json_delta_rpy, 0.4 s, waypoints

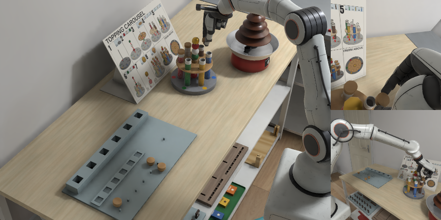R 618 -488 186, 13 7 -99, 45 -89 -1, 12, tips 22 43 176, 22 89 178, 9 64 89, -14 61 79, -31 60 72. Base. Camera 114 1178 1290, 29 -70 -66, -92 -39 0

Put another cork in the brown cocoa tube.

{"arm": {"position": {"x": 1.3, "y": 2.0, "z": -0.9}, "grip": 0.00, "thumb": {"thumb_x": 0.3, "thumb_y": 8.5, "thumb_z": -1.9}, "index": {"index_x": 1.0, "index_y": -9.4, "index_z": -2.5}, "middle": {"middle_x": -0.1, "middle_y": -0.5, "middle_z": 0.3}, "ring": {"ring_x": -0.2, "ring_y": 0.4, "ring_z": -0.4}, "little": {"little_x": 0.6, "little_y": -0.1, "little_z": 0.1}}, "base": {"forward": -0.1, "left": -0.2, "turn_left": 0.0}}
